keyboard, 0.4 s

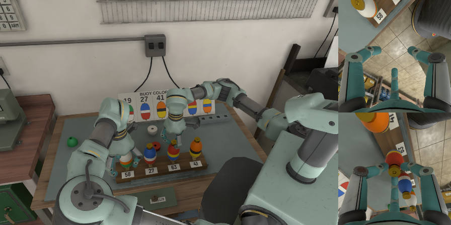R 43 701 648, 0 100 0, -64 1 -77, 31, tips 0 -24 146, 21 12 145, -19 11 146. L -146 623 464, 0 100 -1, 100 0 2, 67, tips 0 41 147, 36 -21 146, -36 -21 146. Base. Camera 890, 2 63 77, 100 -3 0

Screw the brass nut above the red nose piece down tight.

R> r1 q46 z15 thumb 0 -2 1 index 2 0 1 middle -2 0 1
